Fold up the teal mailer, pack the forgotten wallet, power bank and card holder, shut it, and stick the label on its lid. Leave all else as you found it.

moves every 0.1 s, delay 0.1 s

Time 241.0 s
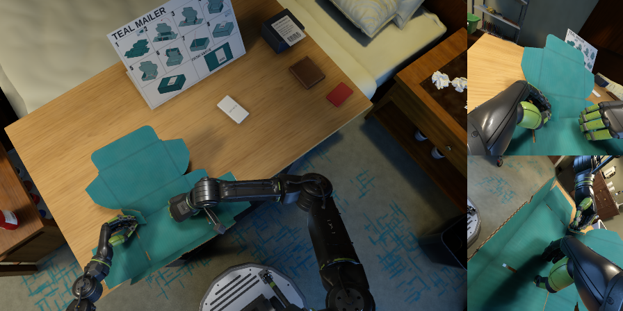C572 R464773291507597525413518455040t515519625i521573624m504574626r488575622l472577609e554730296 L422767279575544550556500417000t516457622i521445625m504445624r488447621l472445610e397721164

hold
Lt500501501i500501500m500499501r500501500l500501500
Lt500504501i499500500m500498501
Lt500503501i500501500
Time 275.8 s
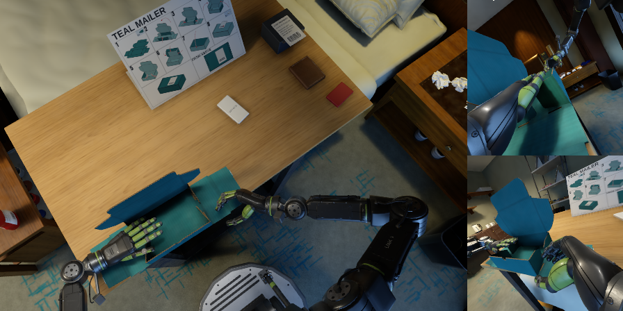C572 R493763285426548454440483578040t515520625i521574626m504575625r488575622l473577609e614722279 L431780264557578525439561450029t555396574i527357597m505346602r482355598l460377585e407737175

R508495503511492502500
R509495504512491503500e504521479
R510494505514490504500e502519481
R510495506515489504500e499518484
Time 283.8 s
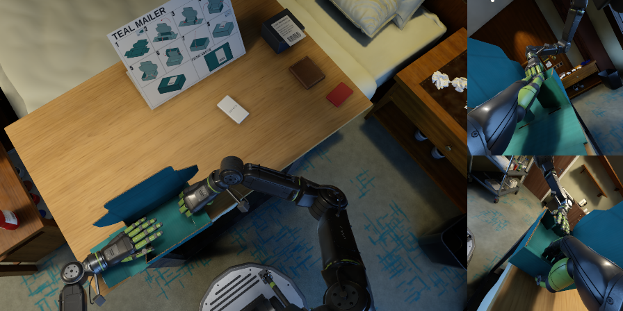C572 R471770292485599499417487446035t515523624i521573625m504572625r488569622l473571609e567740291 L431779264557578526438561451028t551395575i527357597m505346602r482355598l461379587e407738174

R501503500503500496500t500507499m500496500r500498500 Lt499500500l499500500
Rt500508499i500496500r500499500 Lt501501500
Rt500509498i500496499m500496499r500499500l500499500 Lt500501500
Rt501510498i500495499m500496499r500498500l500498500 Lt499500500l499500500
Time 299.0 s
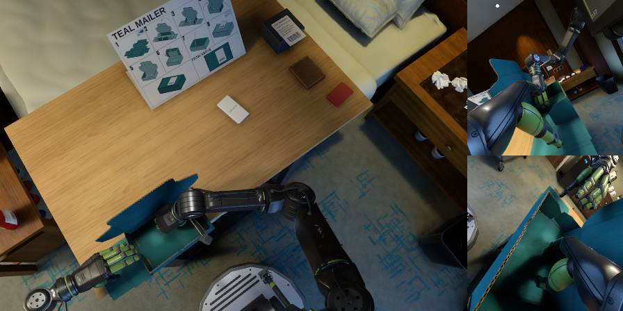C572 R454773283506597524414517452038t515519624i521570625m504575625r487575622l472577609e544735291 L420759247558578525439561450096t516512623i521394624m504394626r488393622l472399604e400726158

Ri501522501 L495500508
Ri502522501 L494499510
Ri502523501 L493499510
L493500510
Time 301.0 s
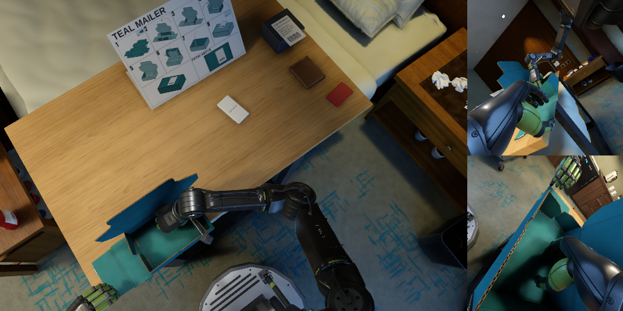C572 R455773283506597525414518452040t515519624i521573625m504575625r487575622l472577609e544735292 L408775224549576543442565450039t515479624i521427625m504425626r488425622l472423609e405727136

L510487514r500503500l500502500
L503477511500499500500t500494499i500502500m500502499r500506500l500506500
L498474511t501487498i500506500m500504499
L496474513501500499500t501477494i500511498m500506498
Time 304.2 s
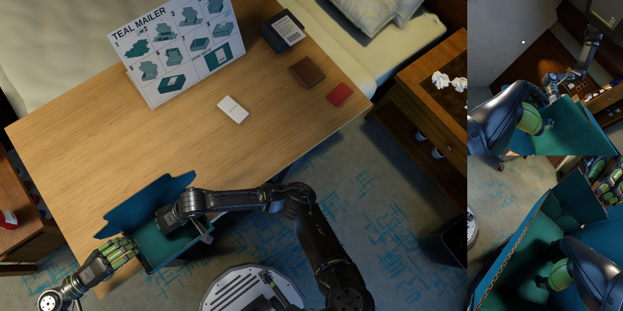C572 R455773283506597524414517452040t515519624i521573625m504575625r487575622l472577609e544735292 L429746257567553553458585469028t515474624i521432626m504431625r488431622l472429609e410743158

L511510509496501510500t500492499i500506499r500503500l500503500
L507510506493501513500t500492498i500505499m500503499
L503509503491500515500t500492498i500504499m500503500
L500508501490500516500t501493499i500504499m500503500
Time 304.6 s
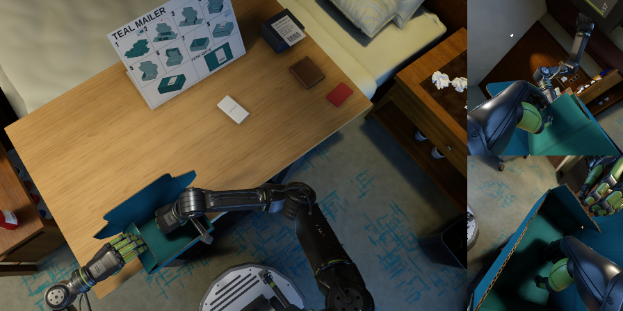C572 R455773283506597524414517452040t515519624i521573625m504575625r487575622l472577609e544735292 L432750259559566548445575464014t515466622i521438624m504434624r488434622l472432609e409742160

L498507500491499515500t501497500i500502500
Ri502527499 L497506499493499512500t500503501i500498500m500499500r500499500l500499500
L496505498494499509500t499513502i500491501m500494500r500495500l500495500
L496505498495499506500t499515503i500489502m500493501r500494500e494490498
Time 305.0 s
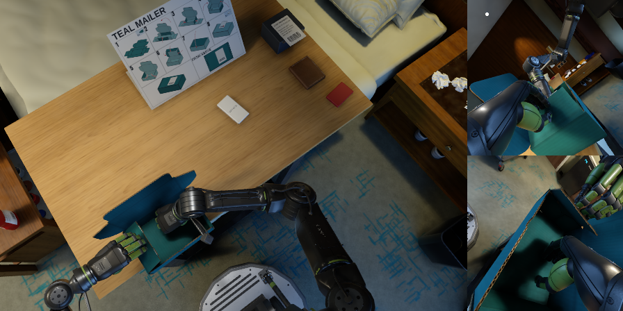C572 R455773283506597524414517452040t515519624i521573625m504575625r487575622l472577609e544735292 L431753258544581539432558456011t516463622i521439624m504436624r488434622l472432609e405736160

Ri503527500 L497505499496499504500t499515502i500488501m500492501r500492500l501493500
L497504499497500504500i500489501
L497505499498500503500t500506500i500490500m500495500r500496500l500495500
Ri502527500 L497506499i500492500
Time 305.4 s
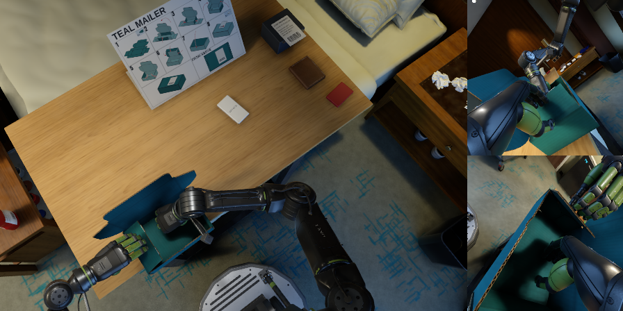C572 R455773283506597524414517452040t515519624i521573625m504575625r487575622l472577609e544735292 L430755257538586535428551452038t515479624i521427625m504427625r488426622l473424610e403733159

L498508499501500499500t500504500i500491500m500496500r500496500l500496500
L498510499503501496500i501493500
L498514499503501495500t500501500i501497500m500499500r500499500l500500499
L498516500502500497500i501502500m500501500r500501500l500501500
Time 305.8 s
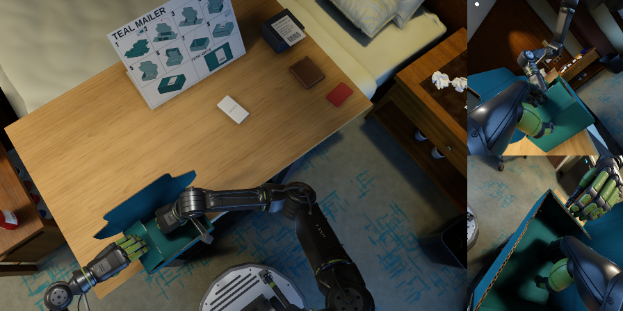C572 R455773283506597524414517452040t515519624i521574625m504575625r487575622l472577609e544735292 L429758257541584537430554454049t515483624i521417625m504422625r488422622l473420610e404734158

L498515500499500501500t500497500i500504500m500505500r500504500l500503500
L499511501495499506500i500505500
L500510502492499510500i499505500r500502500
L500510503490499513500i500505500m500500499
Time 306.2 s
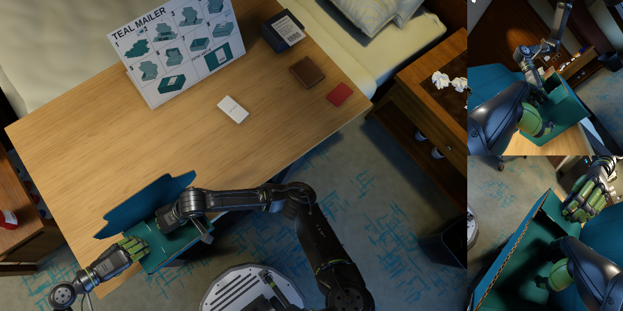C572 R455773283506597524414517452040t515519624i521574625m504575625r487575622l472577609e544735292 L429764256537586534428550451044t515481624i521422625m504423626r488425622l472423609e405736159

Ri502526500 L501511503489498515500t501494499i500502500m500502499r500502500l500502500
L501512503489498516500t501493499
L500514502489498515500l500502500e494488510
L499515501490499513500
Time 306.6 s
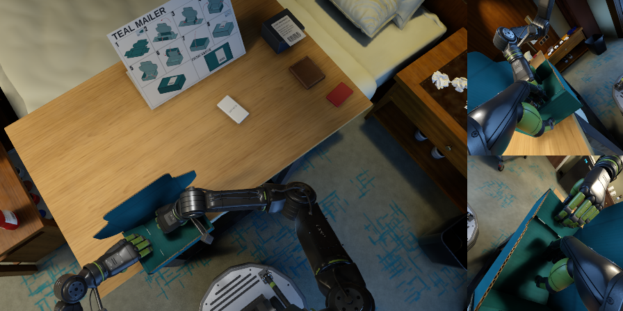C572 R455773283506597524414517452040t515519624i521574625m504575625r487575622l472577609e544735292 L429768257517596521421526444037t516475624i521423625m504424625r488427622l472425609e402732162

L498513501492499510500t500497500i500504500m500503500r500501500l500503500
L498508500495499507500
L498504500497499505500t500497500i500504500m500503500
Lt500496499i499504499m500504500r500501500l500502500
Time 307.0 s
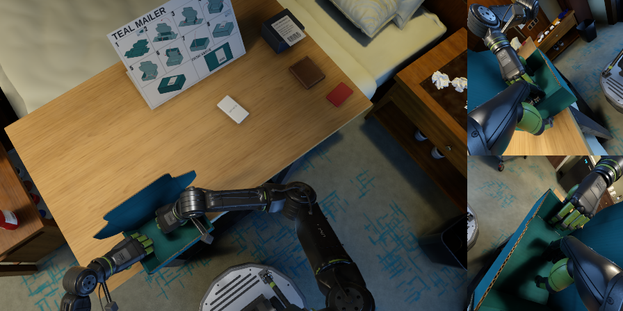C572 R455773283506597524414517452040t515519624i521574625m504575625r487575622l472577609e544735292 L428773256503599511419509441031t516472624i521426625m504426625r488427622l472428609e401729166

Lt500495499i499505499m500504500r500502500l500502500
Lt500494499i500506500m500505500l500502500
Lt500494499i500506500r500502500l500502500
Lt500494498i500506499m500505499r500502499l500502500
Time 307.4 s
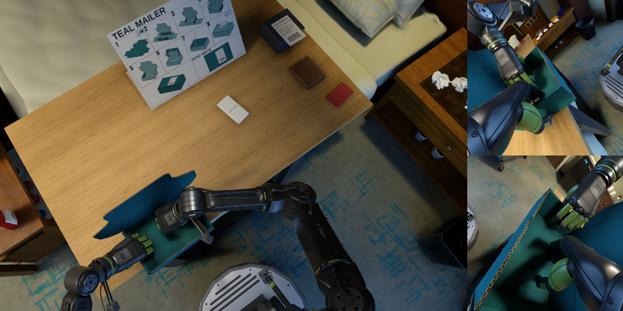C572 R455773283506597524414517452040t515519624i521574625m504575625r487575622l472577609e544735292 L428773256502599510419508441023t516467623i521429625m504429625r488429622l472430609e401729166

Ri501526499 L498500500t500493498i500508499m500506499l500503500
L497500500t500491497i500508498r500502500
L496500499i500508498m500506498r500501500
L496500498t501489497i499509498m500507498l500502500
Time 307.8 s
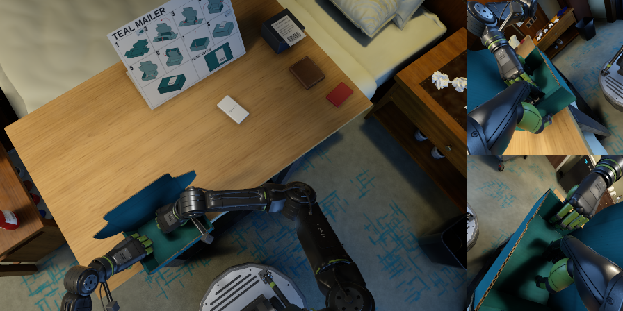C572 R455773283506597524414517452041t515519624i521575625m504575625r487575622l472577609e544735292 L428773256502599510419508441021t516466623i521430625m504430625r488431621l472433609e401729166

Ri502524500 L497500498499501500500t501488496i499509498r500502500
Ri502522500 L498499499t501486496i500510498
Ri502520500 L499499500500500500500t502485495i500511498m501507498
Ri503519501 Lt502484494i500511497r500502499
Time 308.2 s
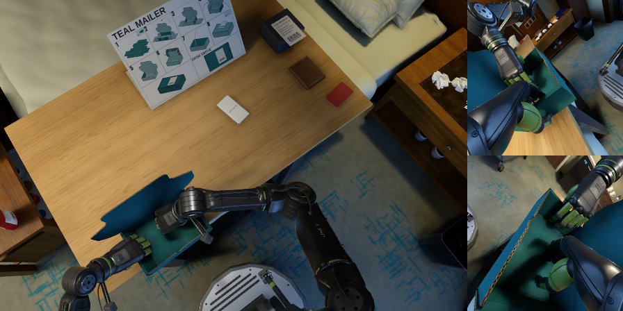C572 R455773283505597524414517452042t515519624i520578625m504575625r487575622l472577609e544735292 L427773256502600510419507442020t516466623i521430625m503431625r488432622l472434609e401729166

Ri503518501 L499498500t502482494i500512497m501508498r500503499
Ri503517501
Ri503517500 Lt502480492i499513496m500509497r500502500l500501500
Ri502516500 L500498500t502479492i499515496m500510497
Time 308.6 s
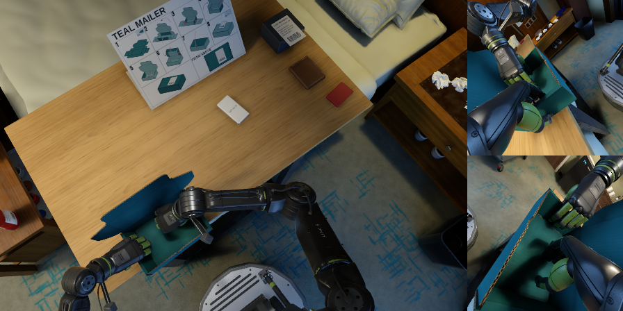C572 R455773283505597524414516452042t515519624i521577626m504575625r487575622l472577609e544735292 L427773256502599510419507442019t516465623i521431625m504431626r488432621l472434609e401728166

Lt502478491
Ri502515501 Lt502477490i500515496r500503499
Lt502476490i500515496m501510497r500503499l500501500
Ri502515501 Lt503475489i500515496
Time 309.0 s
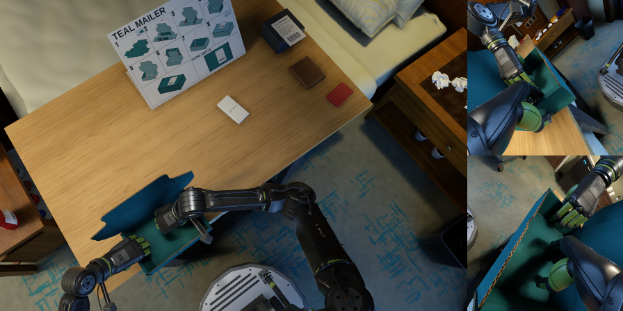C572 R454773283505597524414516452042t515519624i521576626m504575625r487575622l472577609e544735292 L427773255502599510419507442015t516464623i521434625m504434625r488434621l472435609e401728166

L501497501t503474488m500509497r500502500l500502500
Ri503515500 Lt503473487i499514495m500509497r500502500
Lt503472487i499514495r500502500l501502500
Lt503472486i499514495m500508497r500502500l501502500
